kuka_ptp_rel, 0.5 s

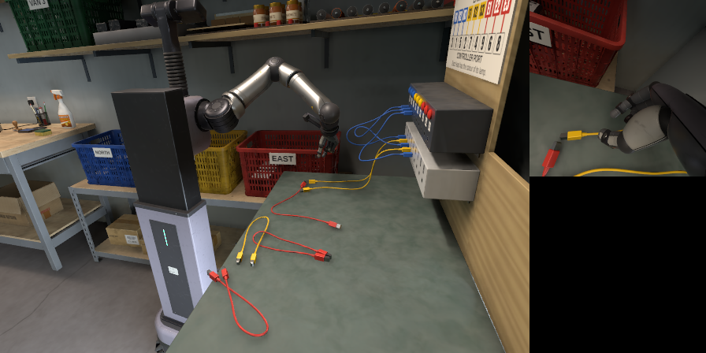R joints 124 21 -77 109 85 -80 -101, 258 -474 123, -10 38 -92, 93 -29 -23, 11, tips 12 23 104, 13 56 106, 5 37 62, -8 34 55. Torso joints 739. Base. Camera -842 -785 521, 82 42 -39, 43 -90 -7

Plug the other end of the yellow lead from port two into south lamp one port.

PTP_REL {A1 -2.38, A2 3.75, A3 5.50, A4 -4.64, A5 -5.77, A6 -2.31, A7 -22.91}
GRIP(10.9)
